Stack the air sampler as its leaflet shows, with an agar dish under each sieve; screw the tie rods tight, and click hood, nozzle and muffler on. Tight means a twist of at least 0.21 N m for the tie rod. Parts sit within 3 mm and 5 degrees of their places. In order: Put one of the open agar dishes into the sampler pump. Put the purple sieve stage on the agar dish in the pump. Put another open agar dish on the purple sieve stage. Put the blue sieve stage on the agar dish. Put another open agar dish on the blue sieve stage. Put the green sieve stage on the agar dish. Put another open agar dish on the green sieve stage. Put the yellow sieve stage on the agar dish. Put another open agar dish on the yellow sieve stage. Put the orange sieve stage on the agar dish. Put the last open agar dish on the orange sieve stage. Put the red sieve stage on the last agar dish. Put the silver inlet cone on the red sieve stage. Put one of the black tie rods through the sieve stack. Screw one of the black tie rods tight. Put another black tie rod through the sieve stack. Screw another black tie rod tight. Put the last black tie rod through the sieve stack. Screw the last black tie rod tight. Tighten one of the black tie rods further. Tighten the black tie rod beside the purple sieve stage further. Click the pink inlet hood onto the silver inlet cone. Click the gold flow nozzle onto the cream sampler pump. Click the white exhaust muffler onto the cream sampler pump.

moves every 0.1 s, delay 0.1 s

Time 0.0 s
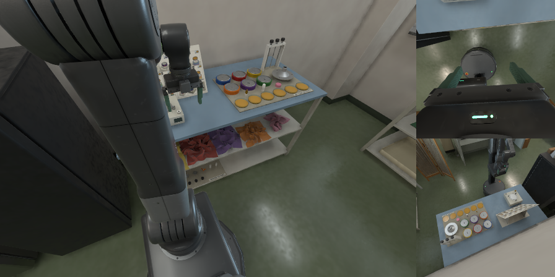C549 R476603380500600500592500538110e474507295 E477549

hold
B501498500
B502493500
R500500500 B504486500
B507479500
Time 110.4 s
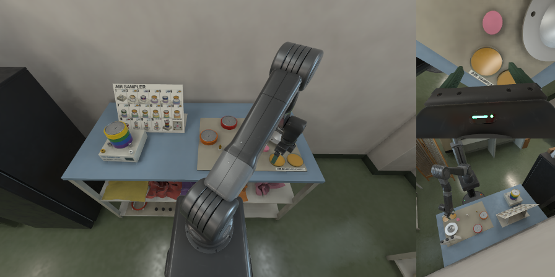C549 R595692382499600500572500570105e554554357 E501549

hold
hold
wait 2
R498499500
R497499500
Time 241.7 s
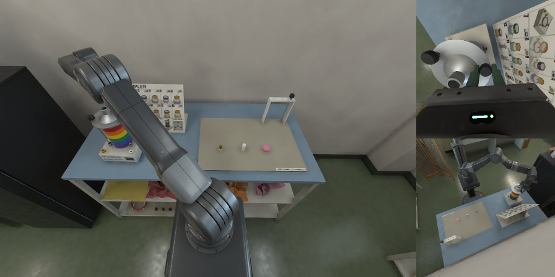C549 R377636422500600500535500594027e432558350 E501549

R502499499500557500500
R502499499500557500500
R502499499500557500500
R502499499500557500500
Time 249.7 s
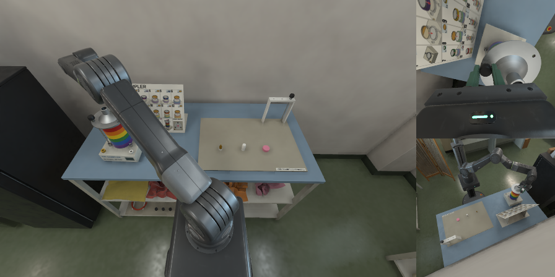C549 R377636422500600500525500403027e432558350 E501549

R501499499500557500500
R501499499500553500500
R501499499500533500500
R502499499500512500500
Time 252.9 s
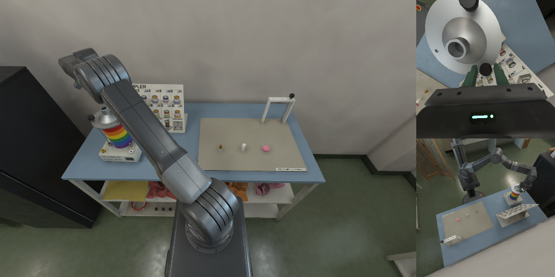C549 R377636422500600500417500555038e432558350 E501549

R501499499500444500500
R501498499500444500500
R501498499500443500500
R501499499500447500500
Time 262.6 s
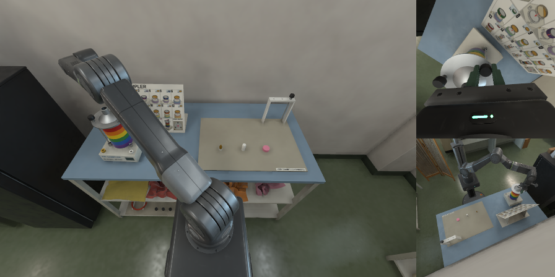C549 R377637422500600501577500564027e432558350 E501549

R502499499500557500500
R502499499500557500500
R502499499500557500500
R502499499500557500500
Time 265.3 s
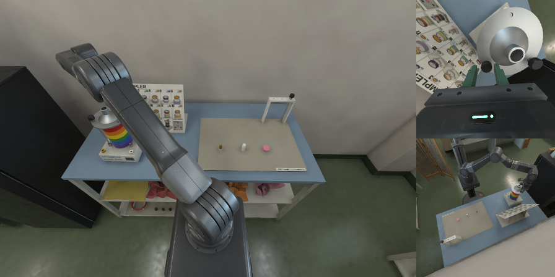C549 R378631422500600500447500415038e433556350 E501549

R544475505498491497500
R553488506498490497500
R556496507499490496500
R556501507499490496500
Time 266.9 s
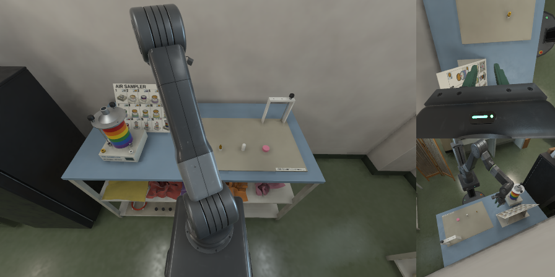C549 R468627436522598500503500400038e472533352 E501549

R556502508501491496500
R556502508501491496500
R556503508501490496500
R556503507501490496500
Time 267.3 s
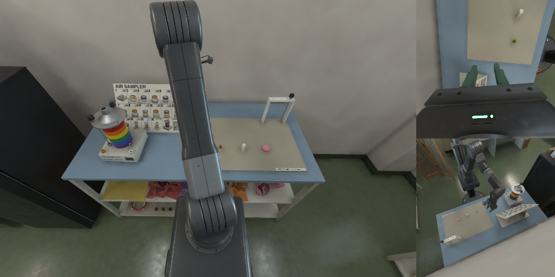C549 R493629440526596505517500402038e481531354 E501549

R555503508501490496500
R555503508501490496500
R555503508501490496500
R555503508501491496500
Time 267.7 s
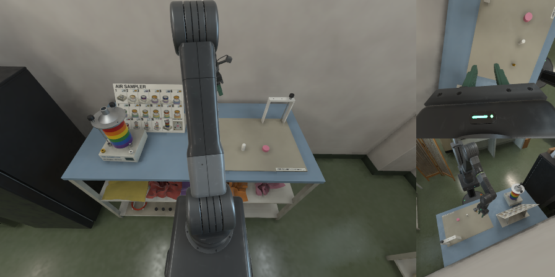C549 R516631444530595510532500405038e491531356 E501549

R555503508502491496500
R555503508502490497500
R555502508502490497500
R555502509502490496500
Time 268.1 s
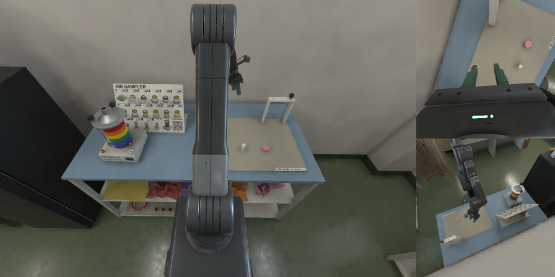C549 R540632447533593517546500411038e501533359 E501549

R555503508502490496500
R555503508503490496500
R554503508503491497500
R554503508503491497500
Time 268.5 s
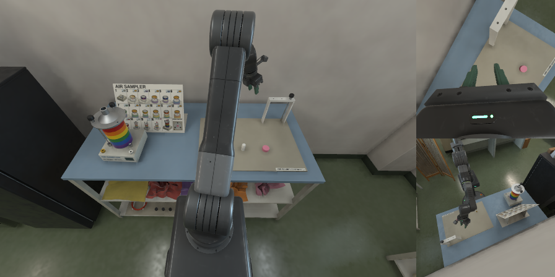C549 R564634451534591525558500419038e512537361 E501549

R554502509503490497500
R554502509503490497500
R553502508503490497500
R553503508503490497500
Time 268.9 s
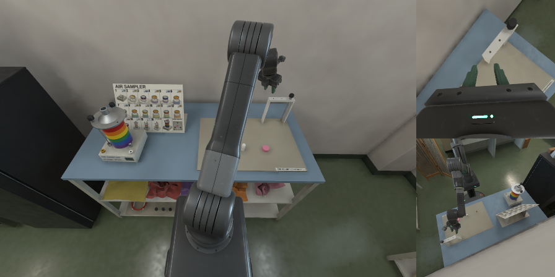C549 R587635456533588533570500428038e524543364 E501549

R553502508503490497500
R553503509503491497500
R550504508503491497500
R545507507503491498500
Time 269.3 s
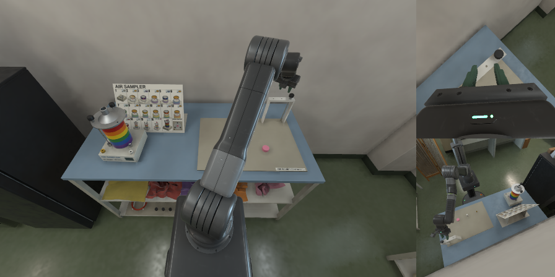C549 R610637460532586541579500439038e537552367 E501549

R531508504502494498500
R517509502
R505505501501499499500
R501501499
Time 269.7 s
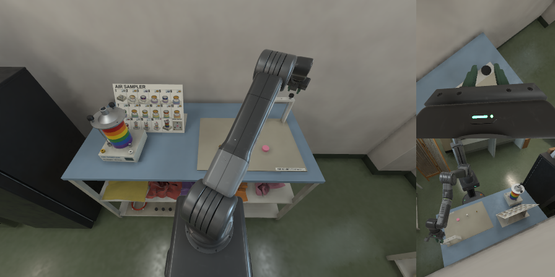C549 R622641462530584545583500445038e546562369 E501549

hold
R499499499
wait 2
R498499499
R497499499
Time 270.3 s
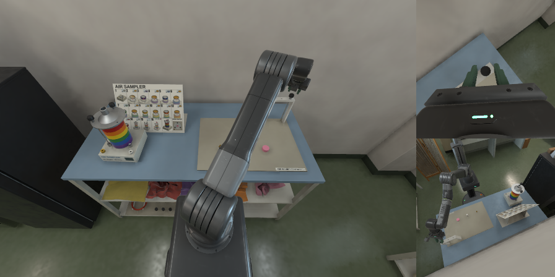C549 R622642462530584546584500445038e547562369 E501549

hold
hold
R498499499
hold
R499501499
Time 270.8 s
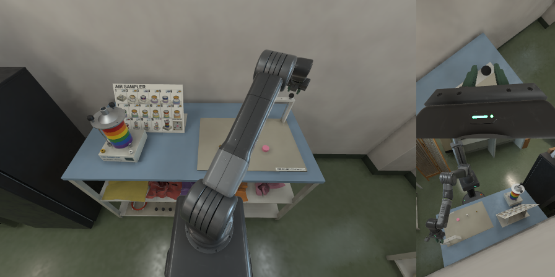C549 R622642462530584546584500445038e546562369 E501549

R499508499
R499516499
R499518499
R499514499
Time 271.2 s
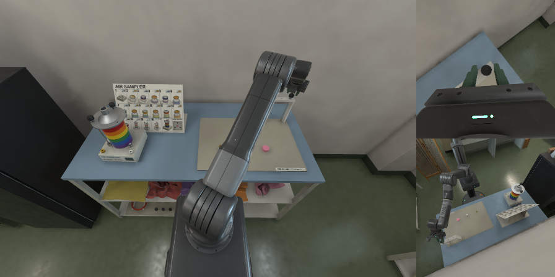C549 R622646462530584545584500445038e547564370 E501549

R499506498
hold
hold
hold
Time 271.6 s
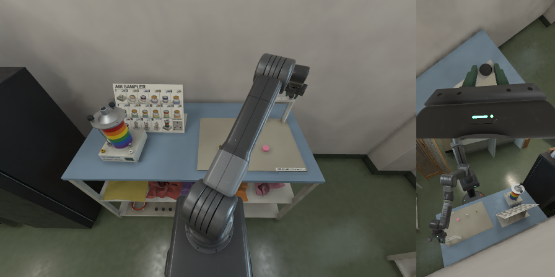C549 R622650462530584546584500445038e547565370 E501549

R499499499500500500479
hold
hold
hold
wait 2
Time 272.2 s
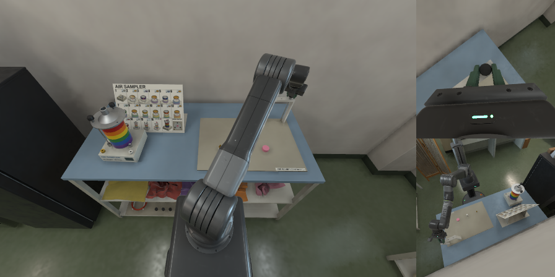C549 R622650462530584545584500445027e547565370 E501549

R499495499
R499486499
R499473499
R499458499
R499448499
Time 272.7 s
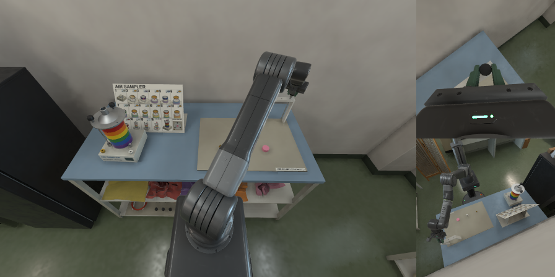C549 R622644462530584545584500445027e547563369 E501549

R498444499
R499444499
R499443499
R498444499
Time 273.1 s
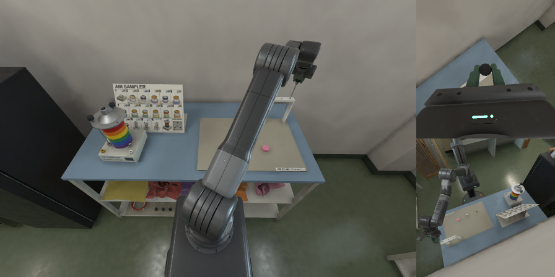C549 R622622462530584546584500445027e544556366 E501549

R496443499500498500500
R490446497500496500500
R477452493500494500500
R464460490500493500500
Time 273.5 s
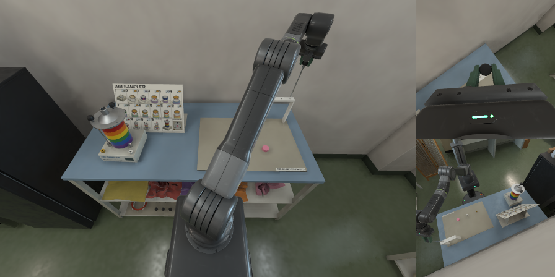C549 R620598461528584546585500448027e543552364 E501549

R453472487500492500500
R448483485500491500500
R446490484500491500500
R445495484500491501500
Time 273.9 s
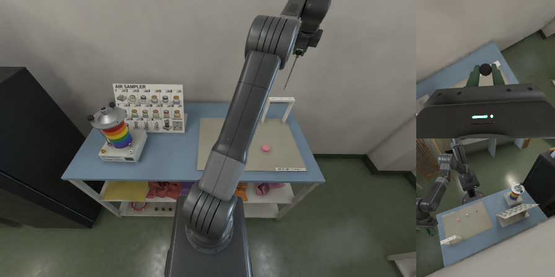C549 R602586457523584549591500458027e532536354 E501549

R444497485500491501500
R444497484500492500500
R444498484500492500500
R444498484500491500500
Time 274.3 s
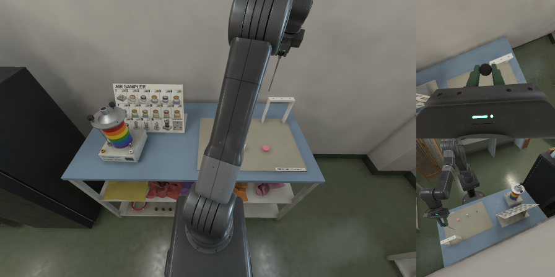C549 R579585451517584552595500470027e520524342 E501549

R445498484499491500500
R445497484499491500500
R444497484500491501500
R444498484500491501500
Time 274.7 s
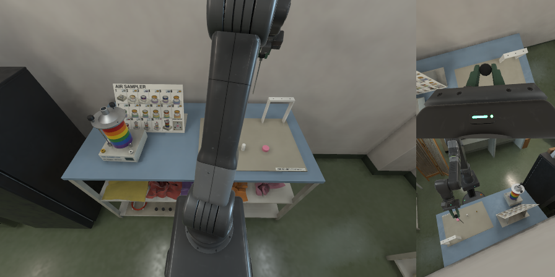C549 R556584444510584554598499482027e510516331 E501549

R445498484500491500500
R445498484500492500500
R445498484500492501500
R445498484500491501500
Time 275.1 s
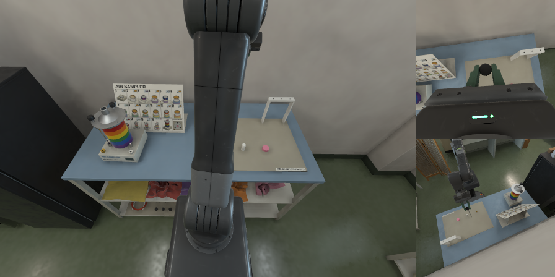C549 R532583438503584555600500495027e503512320 E501549

R445498484500491500500
R445498484500491500500
R445498484500491500500
R446498484500491501500
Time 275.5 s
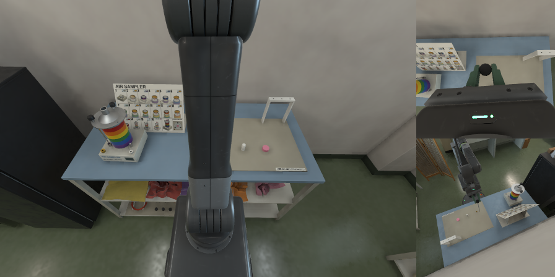C549 R508583432496584555600500508027e498509311 E501549

R446498484500491501500
R445498484500491500500
R445498483500491500500
R446498483500491501500
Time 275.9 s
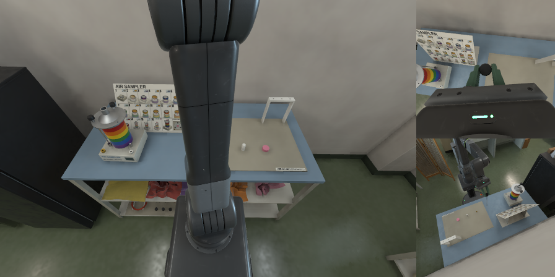C549 R485582425489584554598499521027e495508305 E501549

R446498484499491501500
R446498485499491500500
R445498484500492500500
R445498484500492501500
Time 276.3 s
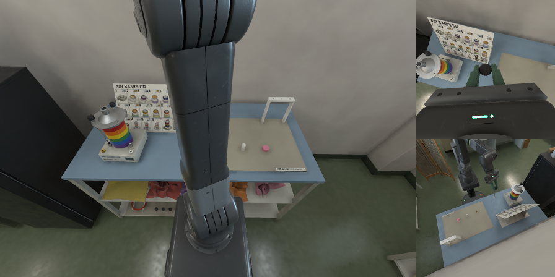C549 R461582418483584551594499533027e493508302 E501549

R446498484500491501500
R446498484500491501500
R446498484500491501500
R446498484500491500500
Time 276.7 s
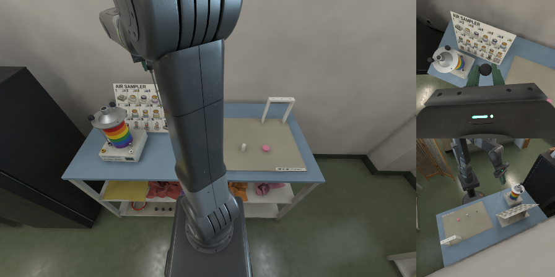C549 R437581412476584549590500544027e489508302 E501549

R446498484500491500500
R446499484500491501500
R447498484500491501500
R448498485500491501500
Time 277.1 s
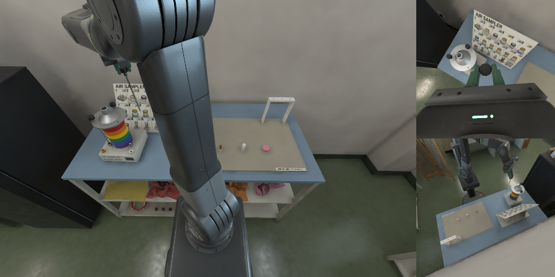C549 R414581405470584545583500556027e483509305 E501549

R450500485500492501500
R457504487500493500500
R472508491500495500500
R486508495
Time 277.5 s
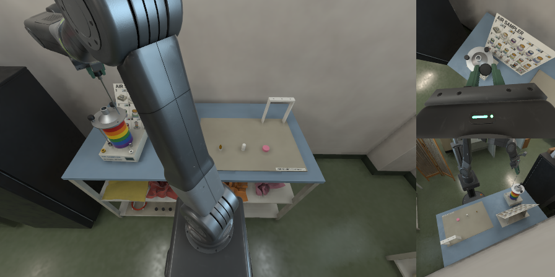C549 R392581399465584541576499565027e474512308 E501549

R496505497
hold
hold
R501499500
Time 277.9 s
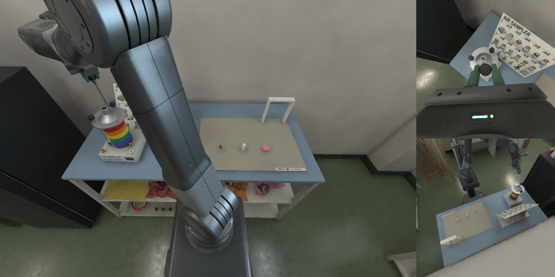C549 R388584397464584541575500567027e472512309 E501549

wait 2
R503501500
R504503500
R504504500499500500500
R502504500
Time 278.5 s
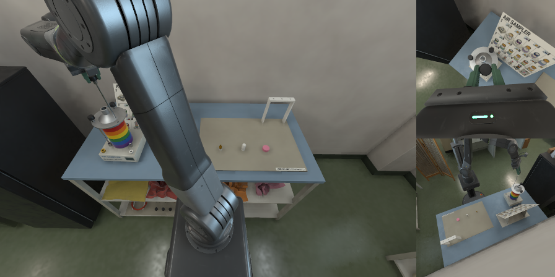C549 R389585398464584540575500567027e472512309 E501549

R501505500
R501505499
R502505499
R502505500
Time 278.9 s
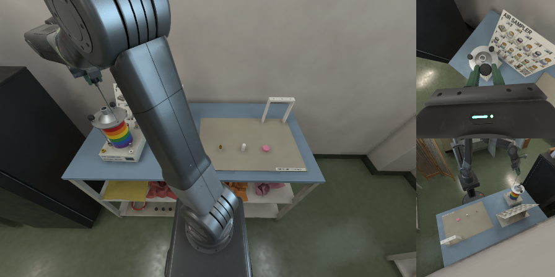C549 R389588398464584540575500567027e471513309 E501549

R501505500
R501505499
R501505499
R501505499
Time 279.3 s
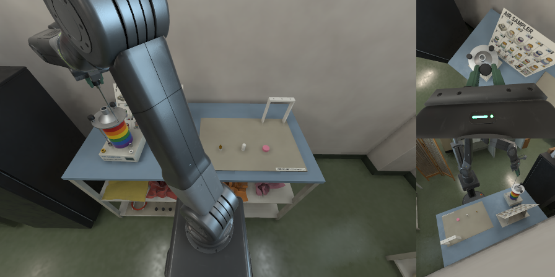C549 R389590398464584540575500567027e471513310 E501549

hold
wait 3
R502499500
R503499500
R504499499
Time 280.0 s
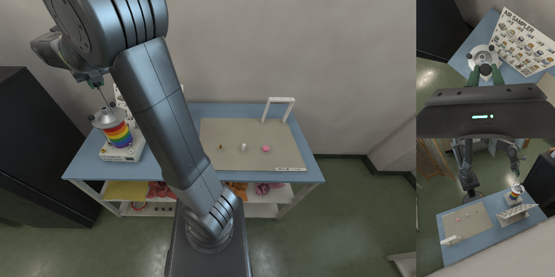C549 R389591398464584540575500567027e470513310 E501549

hold
hold
hold
R501510500500500499500
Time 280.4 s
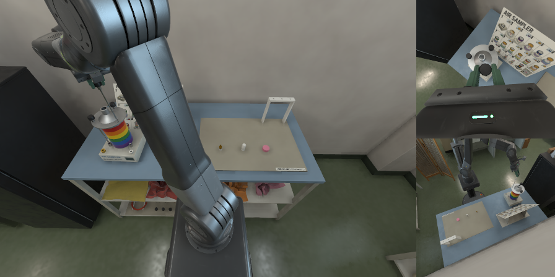C549 R390591398464584540575501567027e471513310 E501549

R501523500
R501536500
R502543499
R502548499
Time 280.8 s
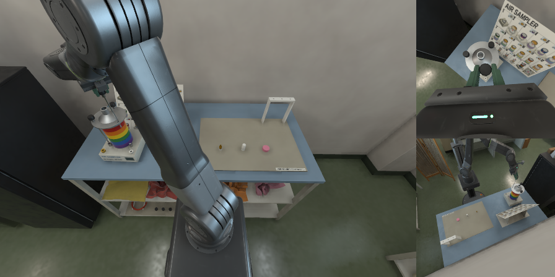C549 R390603398464584540575500567027e468514312 E501549

R502548499
R502547499
R502542499
R502532499
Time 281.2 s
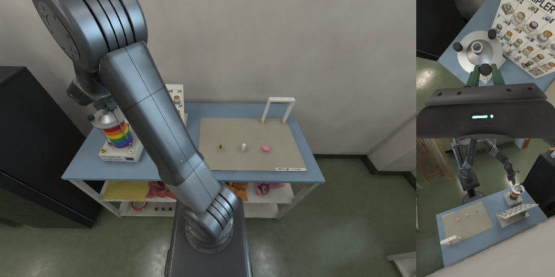C549 R390624398464584540575500567027e461518318 E501549

R502521499
R502513499
R502508499
R502507499
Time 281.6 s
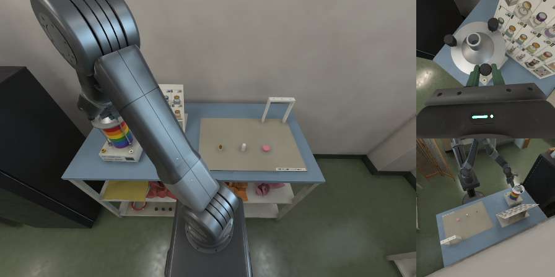C549 R390633398464584540574500567027e456522321 E501549

R502507499
hold
R502500500
hold
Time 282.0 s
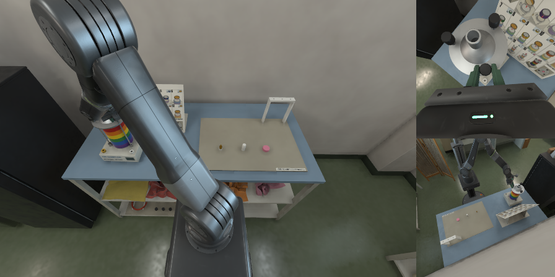C549 R390635397464584540574500567027e454523322 E501549

hold
R501499500
hold
hold
R502499500
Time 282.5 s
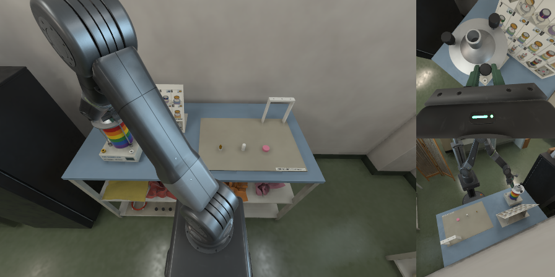C549 R389635397464584540574500567027e454523322 E501549

R501499500
hold
hold
hold
R501499500500500500515
R501499500500500500513
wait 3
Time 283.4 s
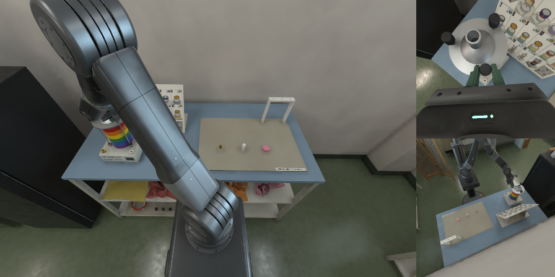C549 R389635397464584540575500567032e454523322 E501549

hold
R501500499501496498500
R502499500505480489500
R503499500509465480500
